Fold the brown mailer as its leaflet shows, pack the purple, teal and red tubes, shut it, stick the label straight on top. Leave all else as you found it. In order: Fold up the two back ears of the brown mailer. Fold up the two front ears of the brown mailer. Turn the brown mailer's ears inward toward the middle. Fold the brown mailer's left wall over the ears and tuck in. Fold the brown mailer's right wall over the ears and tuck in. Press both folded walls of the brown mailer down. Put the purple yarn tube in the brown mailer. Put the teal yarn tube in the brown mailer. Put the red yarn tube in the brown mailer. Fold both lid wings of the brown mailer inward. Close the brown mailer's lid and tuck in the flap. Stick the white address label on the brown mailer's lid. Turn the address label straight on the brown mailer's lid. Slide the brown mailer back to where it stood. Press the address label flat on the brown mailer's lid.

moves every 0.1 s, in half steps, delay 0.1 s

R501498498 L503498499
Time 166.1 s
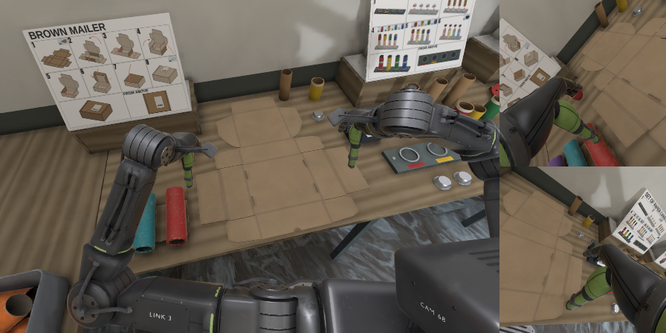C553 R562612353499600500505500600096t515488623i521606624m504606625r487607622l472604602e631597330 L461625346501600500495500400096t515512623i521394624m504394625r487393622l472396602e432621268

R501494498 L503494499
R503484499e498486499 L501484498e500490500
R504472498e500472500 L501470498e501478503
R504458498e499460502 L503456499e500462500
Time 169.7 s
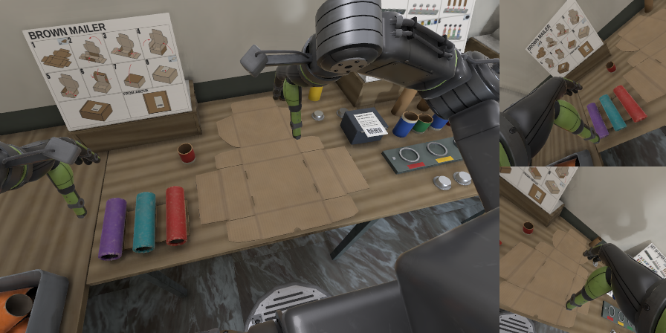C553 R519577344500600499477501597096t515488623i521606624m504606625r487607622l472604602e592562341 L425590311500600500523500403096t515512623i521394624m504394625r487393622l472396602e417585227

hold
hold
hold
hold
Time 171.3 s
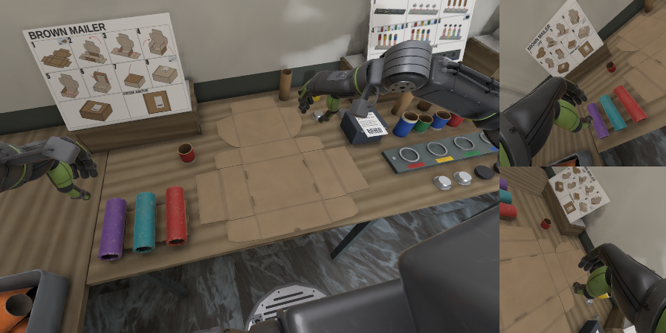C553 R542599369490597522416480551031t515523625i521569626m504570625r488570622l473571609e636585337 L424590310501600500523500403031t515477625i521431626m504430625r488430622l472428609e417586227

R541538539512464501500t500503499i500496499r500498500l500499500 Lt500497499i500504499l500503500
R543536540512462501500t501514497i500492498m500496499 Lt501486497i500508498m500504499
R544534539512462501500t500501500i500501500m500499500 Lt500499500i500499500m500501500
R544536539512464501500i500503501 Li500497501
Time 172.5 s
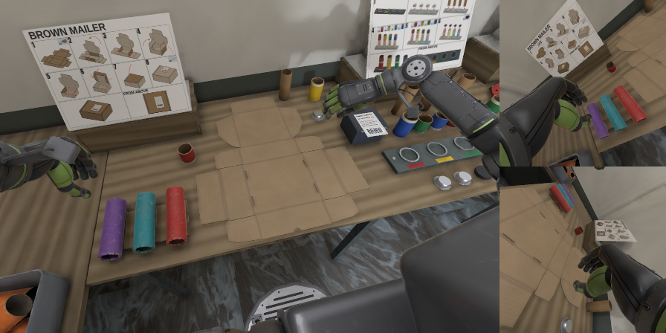C553 R566630397467590529407475471027t515526624i521568625m504568625r488568622l473571609e642604331 L424590311501600500523500403027t515474624i521432625m504432625r488432622l472430609e417586228

R506604528503490499500
R501598520e472534503
R501560510e486518500
R501518503503500499500
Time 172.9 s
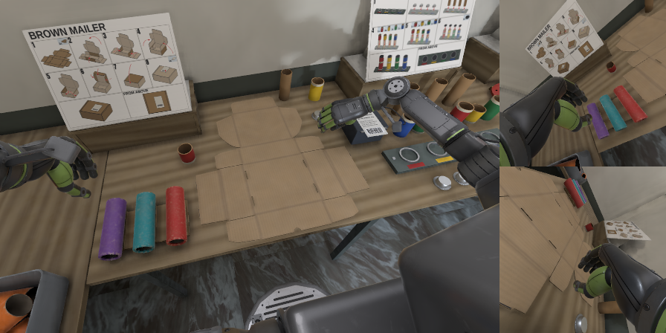C553 R566647401466590528408475469027t515526624i521568625m504568625r488568622l473571609e636611332 L424590311501600500523500403027t515474624i521432625m504432625r488432622l472430609e417586228

R501498498
hold
hold
hold
R503496499
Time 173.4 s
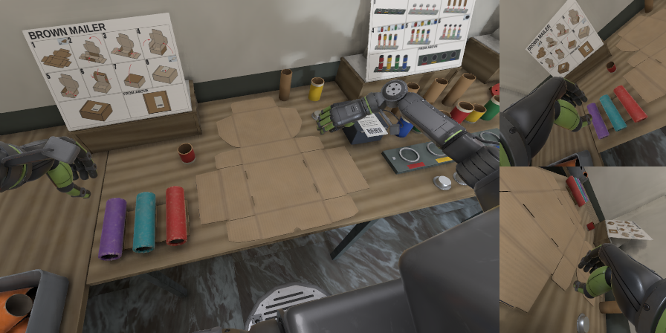C553 R566647401466590529408476468027t515526624i521568625m504568625r488568622l473571609e636611332 L424590311501600500523500403027t515474624i521432625m504432625r488432622l472430609e417586227

R504494498 L504496498
hold
hold
L502498497
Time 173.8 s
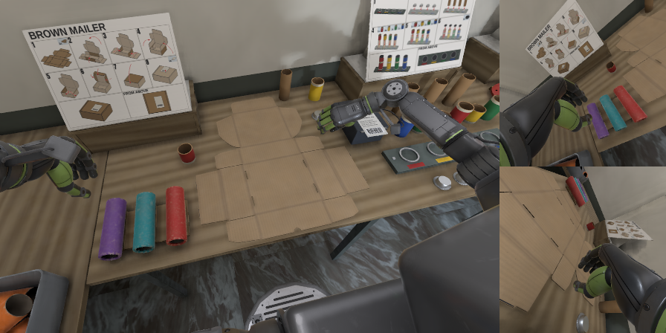C553 R566646401466590529408476468027t515526624i521568625m504568625r488568622l473571609e637611332 L424590310501600500523500403027t515474624i521432625m504432625r488432622l472430609e417586227

hold
hold
L502502501500504500500
R501498498 L500512507499510497500
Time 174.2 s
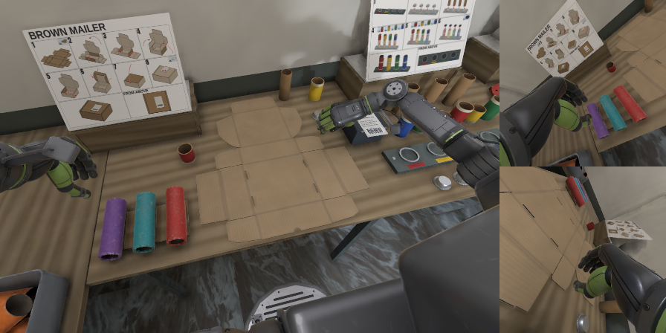C553 R566646401466590529408476468027t515526624i521568625m504568625r488568622l473571609e637611332 L424590311501600500520500402027t515474624i521432625m504432625r488432622l472430609e417586228

L498524513499518494500e499524516
L498532521500526493500e499534523
L502540530501534491500e500538529
L505550539504540491500e502542530
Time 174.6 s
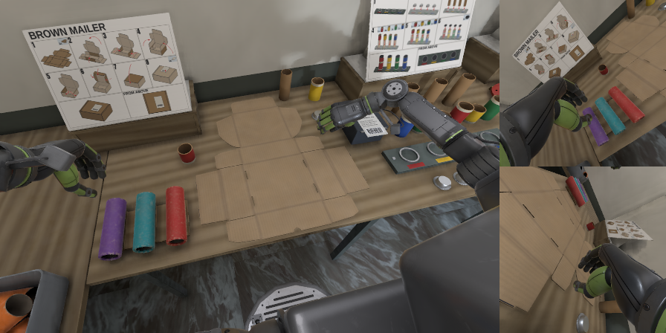C553 R566646401467590529408476468027t515526624i521568625m504568625r488568622l473571609e637611332 L424597315506600498503498400027t515474624i521432625m504432625r488432622l472430609e417593232

L513556549508546491500e504546541
L521562559510552492500e506550552
L530562570516556494500e509546559
L541562580521558494500e514544567
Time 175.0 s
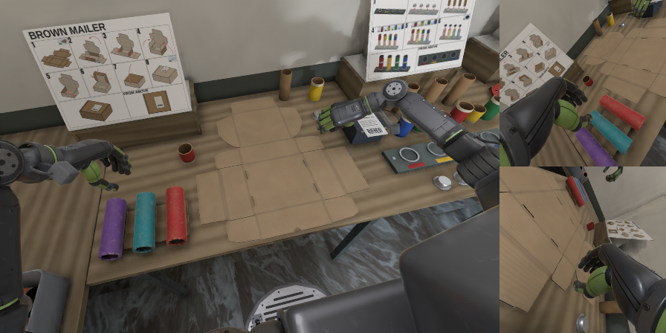C553 R566646401467590529408476468027t515526624i521568625m504568625r488568622l473571609e637611332 L429611329513599503465507407027t515474624i521432625m504432625r488432622l472430609e418603242

L552560585523558498500e516536573
L564558588526556500500e520530575
L572552591531554504500e523524578
L576544589532552507500e526516580
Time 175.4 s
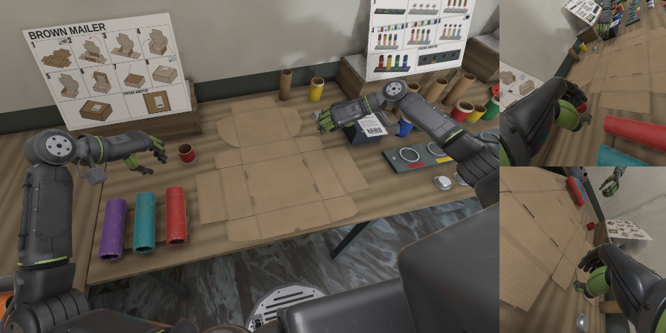C553 R566646401467590529408476468027t515526624i521568625m504568625r488568622l473571609e637611331 L442624349517597515429522433027t515474624i521432625m504432625r488432622l472430609e423610259

L577538582531548508500e529508579
L575530576531544511500e529500572
L570524568530538513500e529496565
L562520558527532510500e527494556
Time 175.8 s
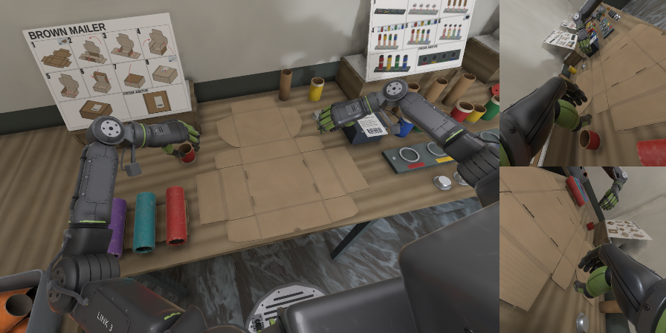C553 R566646401467590529408476468027t515526624i521568625m504568625r488568622l473571609e637611331 L458632367517594530410527466027t515474624i521432625m504432625r488432622l472430609e429610275

L553514547522528510500e524490547
L542508535518522509500e520490539
L529504524514516507500e516494527
L517502514509508504500e509496516
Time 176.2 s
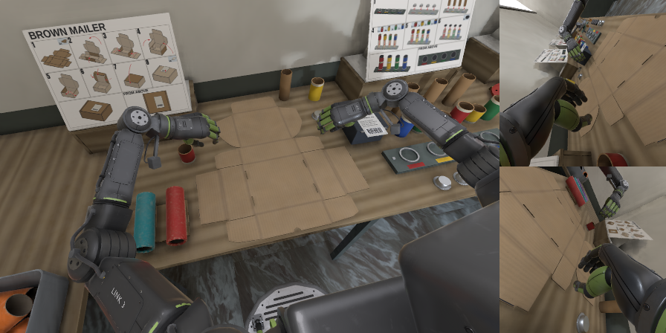C553 R566646401466590529408476468027t515526624i521568625m504568625r488568622l473571609e637611331 L468634376517590540404524486027t515474624i521432625m504432625r488432622l472430609e433608283

Le504498508
L501496498
hold
hold
L501498498
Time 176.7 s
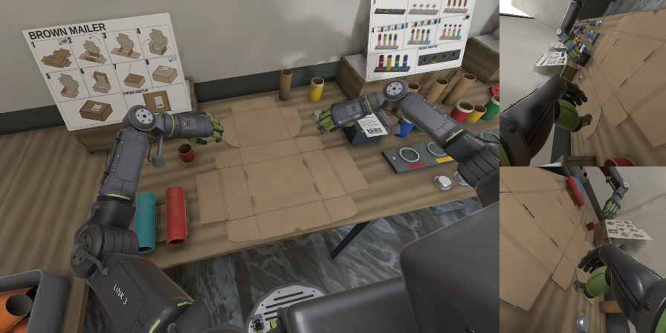C553 R566646401466590529408476468027t515526624i521568625m504568625r488568622l473571609e637611331 L469634377517590541404524487027t515474624i521432625m504432625r488432622l472430609e434608284

L501500498
R500508500 L501532503
R498520503 L502572508
R495530504 L502596511
R498536503 L502594511502502501500
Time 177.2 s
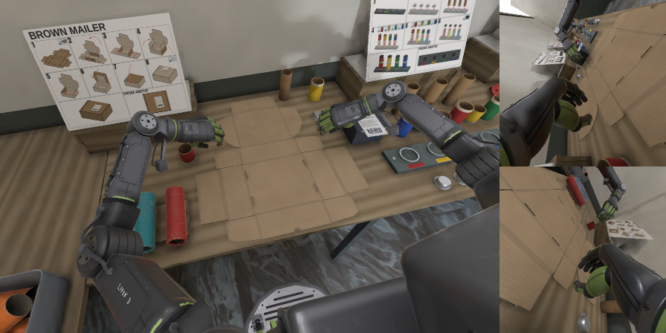C553 R565651402466590529408476469027t515526624i521568625m504568625r488568622l473571609e635613332 L469648379517590541404524487027t515474624i521432625m504432625r488432622l472430609e437614285

R497546501 L501586506
R498554499 L502574501
R498548496 L503554499
R498530496 L504532498
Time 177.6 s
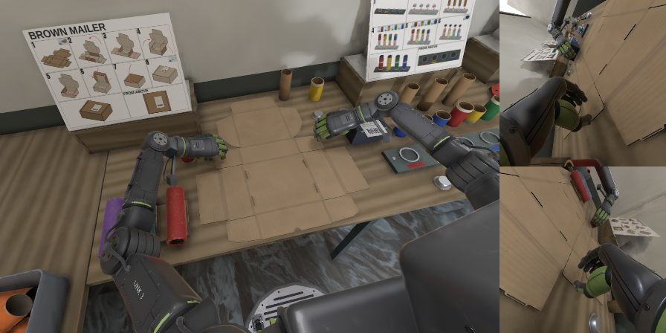C553 R565661403466590529408476469027t515526624i521568625m504568625r488568622l473571609e632617331 L470665380517589541404524488027t515474624i521432625m504432625r488432622l472430609e442620286

R487514494 L515514503e507502507
R471504490 L530506505
R472504491 L528506504
hold
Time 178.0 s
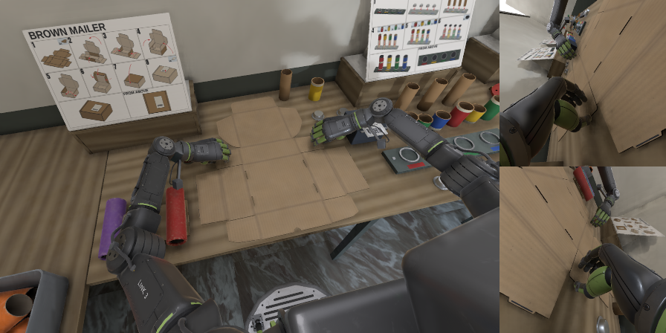C553 R561663402466589530408476469028t513524624i521568625m504568625r488569622l473571609e630619331 L473665381517589542404524488029t513476624i521432625m504432625r488432622l472430609e443620287

Rt503503500 Lt504497500
L504506501498500499500
Rt503504500 Lt505496500
Rt503504500 Lt505495500
R499500497495494511500t504505500 L502504497502506487500
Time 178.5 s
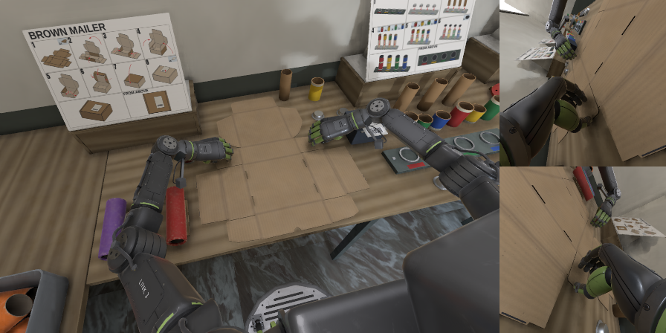C553 R561663402467590530408476469029t514523625i521568625m504568625r488569622l473571609e630619331 L473665381516589542403523488030t513477624i521432625m504432625r488432622l472430609e443620287

R501496498492488526500 L501500496505512474500t505494500
R501490498493488529500 L501496496505512470500
R501488496493490524500t503506499 L502492497506510473500t505493499
R496482495496492517500t502508499 L507484497504508483500
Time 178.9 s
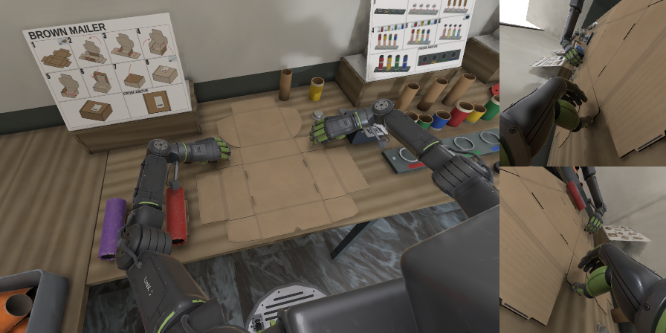C553 R561661402450584523416460464031t516522625i521568625m504568625r488569622l473571609e626620332 L473664381534583543409540495030t515478625i521432625m504432625r488432622l472430609e446622290

R493472493t502509498 L511474498t504492499
R488462492t500511498e507486504 L516462498t503490498
R484456492t500513497 L520456499t501488498
R477454492t500514497 L526454500t501486497
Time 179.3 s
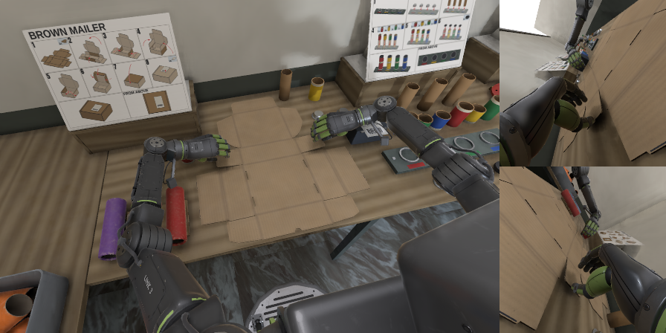C553 R560654401448582522417458463033t516520625i521568625m504568625r488569622l473571609e628618332 L474658381537582543409542497034t517481625i521432625m504432625r488432622l472430609e445620289

R474454492t500515497 L528452502t501484497
R486460496499500502500t500517497 L514458500t501482497
R501470498500500500500t500517497 L495470497498500499500t501482497
R478488490499502497500 L484490494499500502500t502487497
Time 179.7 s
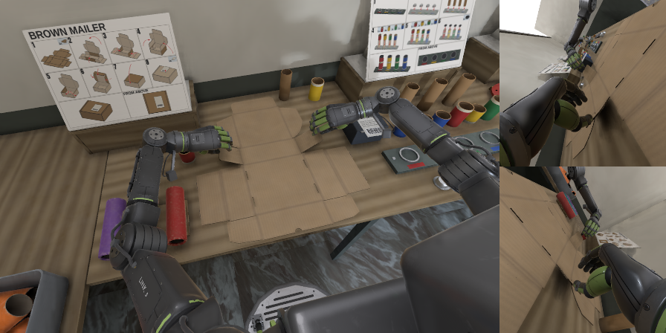C553 R559647401448583522417458463019t516534623i521568625m504568625r488569622l473571609e629616333 L476650381537583543409542497019t517467623i521432625m504432625r488432622l472430609e443618289

R438502478502502494500t499496501 L478502493501498503500t499504501
R410514469503502492500t499491502e475508505 L477512492499498504500t498509502
R406516469503504492500t499490502e471506507 L475516491499498504500t498510502
R419526473e468512505 L481520492499498504500
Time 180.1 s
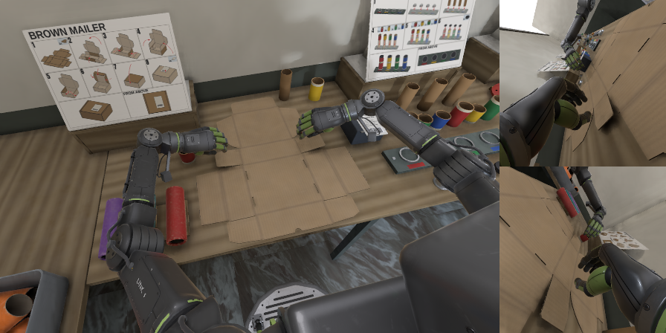C553 R542649396454585524414463465024t515528624i521568625m504568625r488569622l473571609e626617334 L470652380534584543408539495024t516472624i521432625m504432625r488432622l472430609e442618288

R438540478502502497500 L487524494
R466552487 L494524498499500502500e505496503
R488554492 L499524497
R501538496500500500500 L501516498
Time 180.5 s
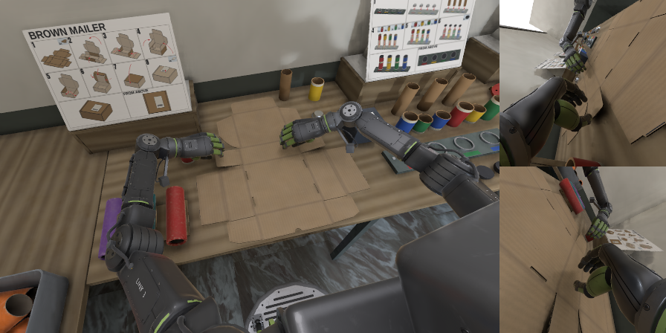C553 R533661393456586525413465465026t514526624i521568625m504568625r488569622l473571609e620622333 L468659379532585542408538495027t515474624i521432625m504432625r488432622l472430609e442618288

R502514497
hold
hold
Rt502498501
hold
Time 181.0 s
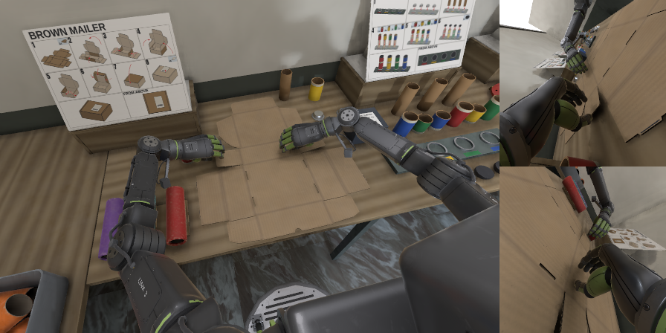C553 R533662393456586525413465465025t514527624i521568625m504568625r488569622l473571609e620622333 L468659379532585543408538495027t515474624i521432625m504432625r488432622l472430609e443619288

Rt503497501 L502504497
R504504498 L506524494500498500500
L512534496
R505504496t503496500 L519522500
L525504502
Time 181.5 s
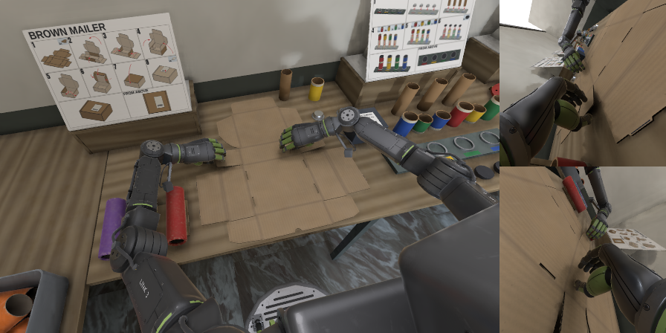C553 R533662393456586525413465465025t514528624i521568625m504568625r488569622l473571609e620623333 L470665379532585543408538494027t515474624i521432625m504432625r488432622l472430609e444621288

Rt504495501 L531496504
L533486505502502497500
L527462503504506486500
R504502498t505494501 L522440503504508479500
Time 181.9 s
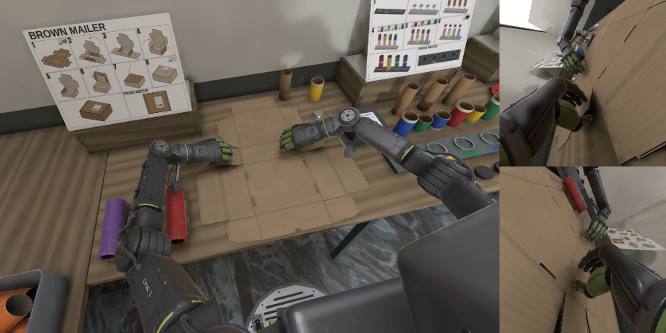C553 R533662393455586525413465465026t514527624i521568625m504568625r488569622l473571609e620623333 L477661380536582543409542496027t515475624i521432625m504432625r488432622l472430609e445622289

L536432507503508481500
Rt505494501 L556436510503506488500
Rt505494501 L572450514501502498500
L580470517499498504500e512494515
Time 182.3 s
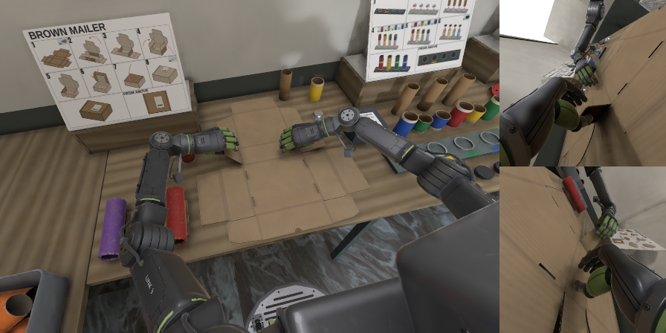C553 R533661393455586525413465465026t514527624i521568625m504568625r488569622l473571609e620622333 L487649383545578543413550501028t515475625i521432625m504432625r488432622l472430609e447621291

Rt505494501 L586490519501500503500t500498500
L580514517502502494500
L569540515504506483500
R504500498 L552558513506508480500t500498499
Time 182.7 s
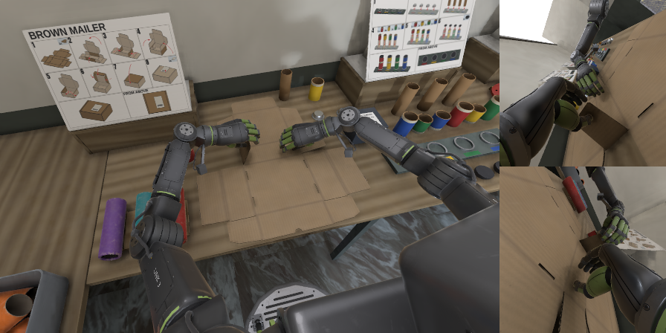C553 R533661393455586525413465465027t515526624i521568625m504568625r488569622l473571609e620622333 L503650386547577543414552502027t515475625i521432625m504432625r488432622l472430609e455624296

R504492498 L530566505504506486500
R512478501 L513558502503502492500
R531452511498498503500t502496501 L504532498
R553436521498498506500t498502500 Lt500503501
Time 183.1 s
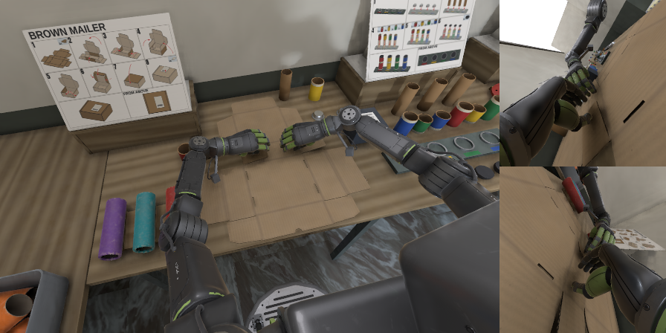C553 R535659393455586525413465465031t519521625i521568625m504568625r488569622l473571609e622620333 L509662388556571543420560506022t514470623i521432625m504432625r488432622l472430609e464627299

R573446524499498504500t496504500 Lt501505502
R583468524t496505499 Lt502507502
R587486521
R589496521e527484499 Lt503508502
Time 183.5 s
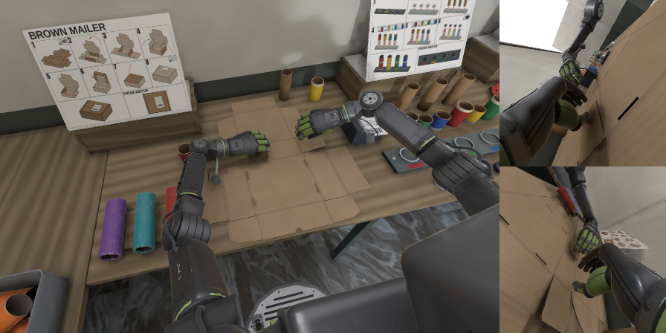C553 R551649399453585524415462464028t515525625i521568625m504568625r488569622l473571609e629617333 L509662388556571543420560506022t513469623i521432625m504432625r488432622l472430609e464627299

R591498522e523480501 Lt503509502
R575506516 Lt504510502
R534528506 Lt504511502
R499550497 L499506497t504511502
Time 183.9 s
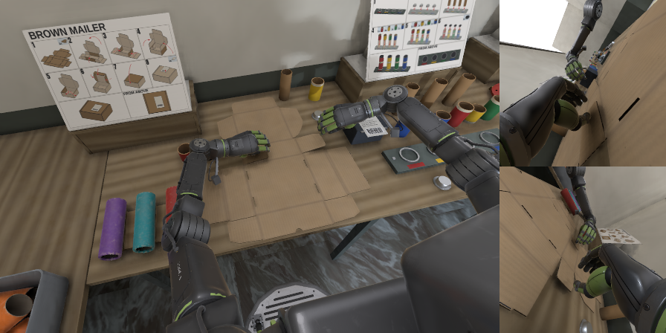C553 R569652403452584524415462464027t515526624i521568625m504568625r488569622l473571609e632615332 L509662388556571543420560506023t514471624i521432625m504432625r488432622l472430609e464627299

R484556494 Lt504512502
R482546495
R480524494500500500500 Lt504513502
R477504492 Lt504514502
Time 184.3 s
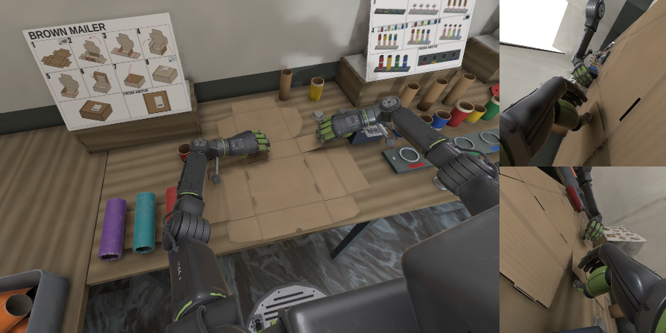C553 R565662402452585524415462464027t515526624i521568625m504568625r488569622l473571609e628619332 L509661388556570543420560507024t514471624i521432625m504432625r488432622l472430609e464627299

R471496490
R468486491499498504500 Lt504515502
R476462493496494514500 Lt505515502
R477440495494492520500 Lt505515502
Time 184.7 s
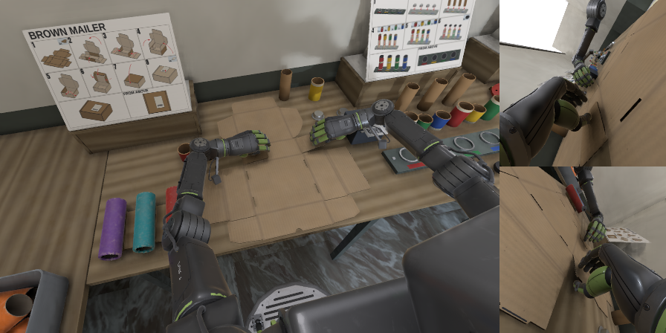C553 R560659400450584522416460463027t515526624i521568625m504568625r488569622l473571609e626620332 L510661388556570543420560507025t514472624i521432625m504432625r488432622l472430609e464627299

R463432490497492519500 Lt505516502
R447436486497496512500e493488507
R430450482500500500500e493488507
R421470479t500501500e484496506 Lt505516502
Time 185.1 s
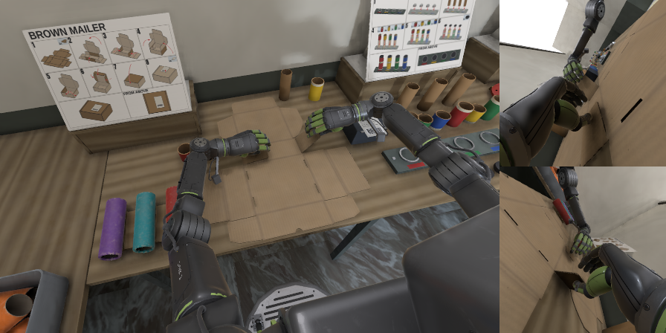C553 R548645398441579518422450461028t515525624i521568625m504568625r488569622l473571609e624617334 L510661388556570544420560507025t515473624i521432625m504432625r488432622l472430609e464627299

R415492477e470506506 Lt505517502
R418516479498498506500e456518502
R429538480496494517500
R448556485497492519500 Lt505517502
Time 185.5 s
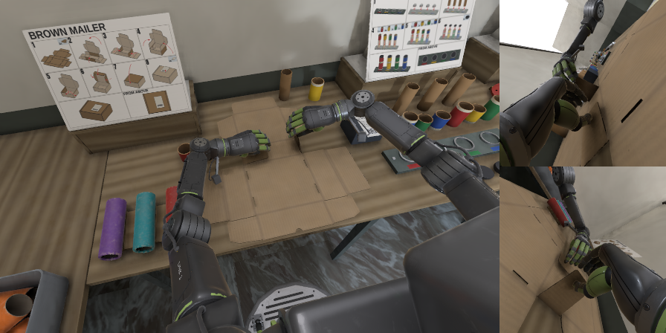C553 R533646394439577517424448461027t515525624i521568625m504568625r488569622l473571609e615621334 L510661388556570544420560507026t515473624i521432625m504432625r488432622l472430609e464627299

R469568492497494515500t500501500
R488560497499496509500
R498534496 Lt504518502
R499508497500500500500
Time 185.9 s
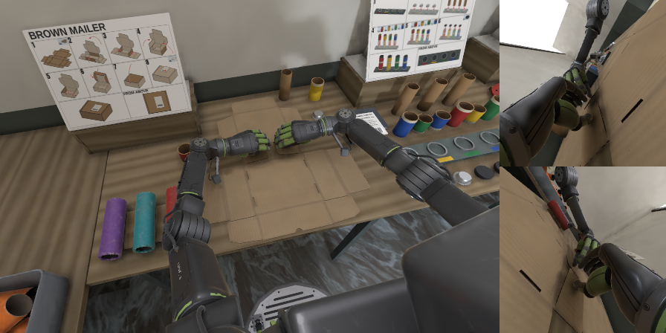C553 R527659393430571513432440458024t514529624i521568625m504568625r488569622l473571609e606625333 L510661388556570544420560507026t515473624i521432625m504432625r488432622l472430609e464627299

Rt502497501 Lt504518501
Rt502496501
R503486499501502496500t503495501 L492498497497498505500
R511446502502506487500t503494501 L484458494494496513500e457486481
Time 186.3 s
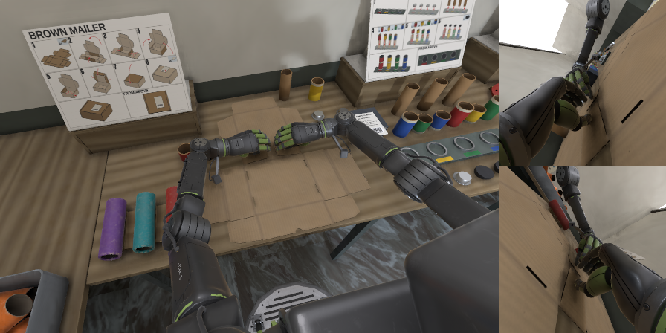C553 R527659393431571513431440459024t514529624i521568625m504568625r488569622l473571609e607625333 L510661388556570543420560507027t515474624i521432625m504432625r488432622l472430609e463627299

R523412505505508482500 L474420488494492520500t504515501
R536400504507510478500t500499500e569448515 L468400483495490523500t500501500
R548412503506510473500t499501500 L456410480492490526500t497488499
R566432505504512472500t499502500 L440432475490488527500t496485499
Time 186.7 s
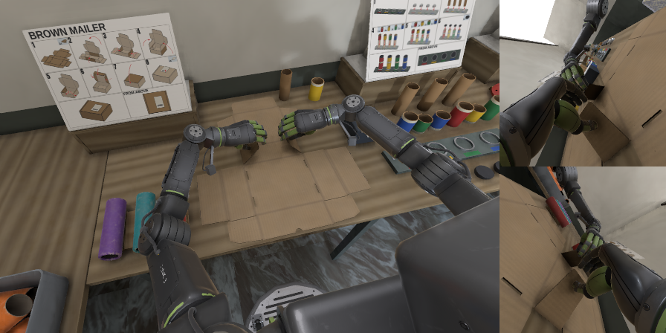C553 R533642394443580520420453462029t516524625i521568625m504568625r488569622l473571609e622615335 L503645386542580543412547499041t519489626i521432625m504432625r488432622l472430609e449619294

R580458503502510475500 L428458467487490523500
R590482490496506481500 L424482452483494515500t499494499
R594500478493504486500 L425500443480496508500
R597508473492504487500e566486472 L424508440479498506500t500499500e461482462
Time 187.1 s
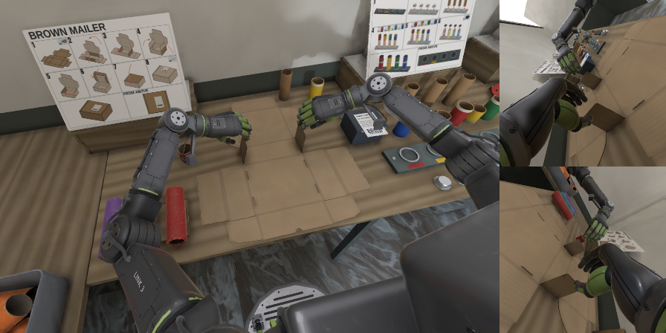C553 R554636393461589522411469468027t515526625i521568625m504568625r488569622l473571609e636610332 L484639376526590534406531488027t515474624i521432625m504432625r488432622l472430609e438612287

R598508471491502489500e562482472 L425508439479498506500
R597506473491502489500 L425506439479498506500
R594512474492502487500 L426514441481498504500
R590526476491502489500 L426526446481498504500
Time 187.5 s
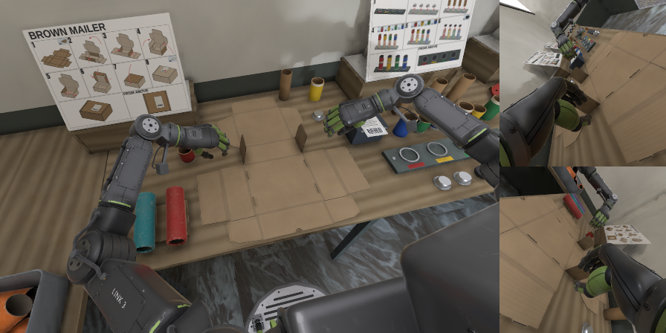C553 R573637388468593518408474471027t515526625i521568625m504568625r488569622l473571609e650606325 L470641365522595523405526483027t515475624i521432625m504432625r488432622l472430609e430609278

R580544484494502491500 L434544454483500503500
R559568494496500495500 L449566471
R536572500 L467572485497500501500
R514542500 L484542494
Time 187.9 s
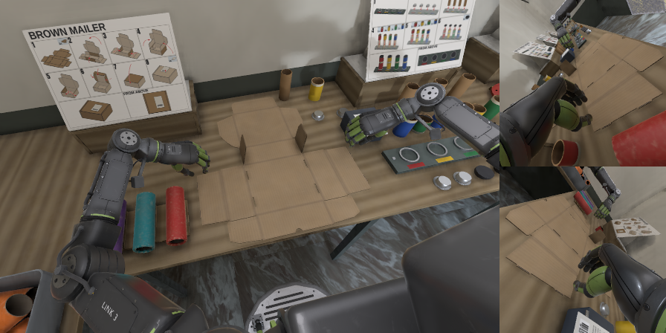C553 R589651385473595514407477473027t515526625i521568625m504568625r488569622l473571609e654609320 L456655356520597514405523480027t515475624i521432625m504432625r488432622l472430609e429612274

hold
hold
R502496497
R501498498
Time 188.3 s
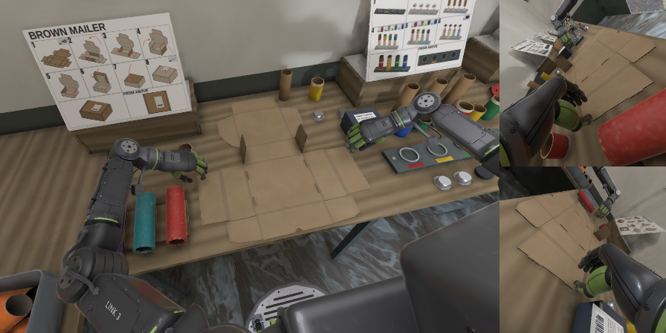C553 R589653385473595514406477473027t515526625i521568625m504568625r488569622l473571609e654610320 L455656356520597514405523480027t515475624i521432625m504432625r488432622l472430609e429612274

hold
hold
R498498499
hold
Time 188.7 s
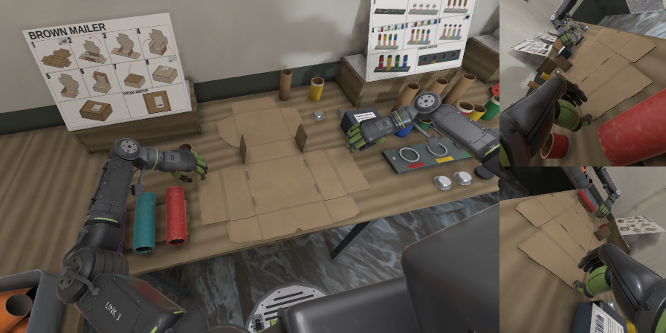C553 R589653385473595514406478473027t515526625i521568625m504568625r488569622l473571609e653610320 L455656356520597514405523480027t515475624i521432625m504432625r488432622l472430609e429612274

L499498497
hold
R501500498 L499500497
R501524498 L503524499
R499552497e492514502 L506552499
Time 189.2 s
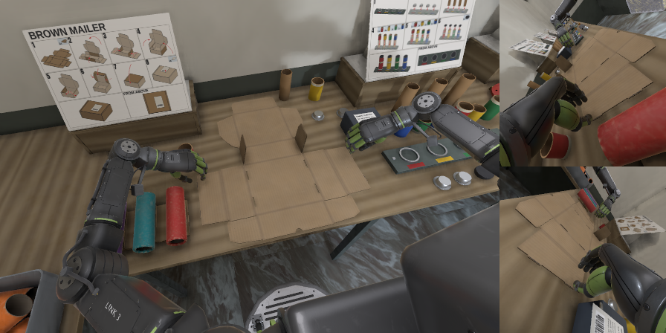C553 R589657386473595514406478473027t515526625i521568625m504568625r488569622l473571609e653611320 L456660356520597514405523480027t515475624i521432625m504432625r488432622l472430609e430613274

R498552496 L506550499
R497528498 L504528501
R483510493 L518510502e504500505
R468502491 L536504504
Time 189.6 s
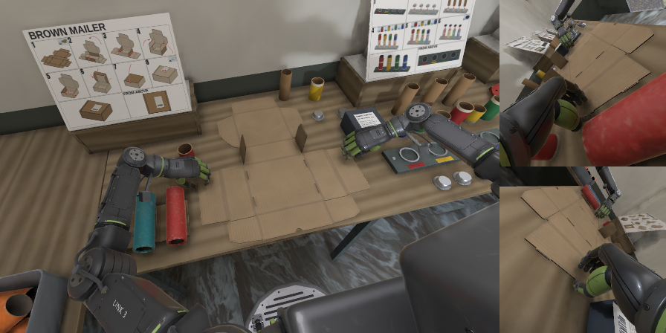C553 R587663385473595514406478473027t515526625i521568625m504568625r488569622l473571609e652613320 L458665356520597514405522480027t515475624i521432625m504432625r488432622l472430609e431616275

R471500490 L533504505
hold
Rt501506499 Lt501493499
Rt501508499 Lt501491499
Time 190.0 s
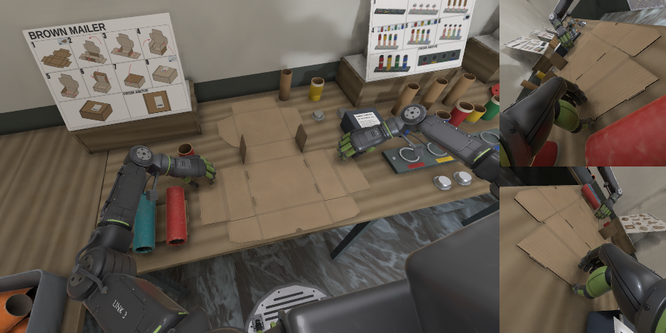C553 R585662384474595515406478473033t514520625i521568625m504568625r488569622l473571609e651613321 L461665357519597514404521480034t515481625i521432625m504432625r488432622l472430609e432616275

Rt501509498 Lt501489499
R498500499497498512500t501510498 L504504498502502487500t500488498
R501498498493494524500t501511498 L501502498505504474500t501487498
R501494498493492529500t501512498 L501498498507504468500t501486498
R499490497493494529500t501513498 L504494498508504469500t501486498
